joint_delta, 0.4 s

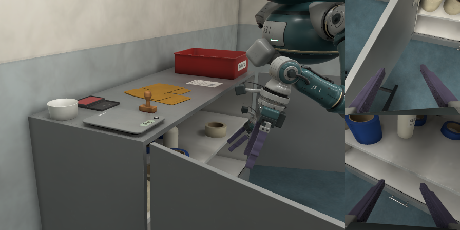R joints -45 14 -17 82 -89 -31 -57, 114 -264 61, 64 -27 -72, -39 -92 0, 80. L joints 14 35 1 107 40 -101 163, 362 303 289, 29 -7 -96, -45 -89 -7, 80. Torso joints 564. Camera 788 1005 659, -29 -91 -31, -95 30 1

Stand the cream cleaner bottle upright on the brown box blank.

R477500512541526505462500 L511504503511508480507500 T458
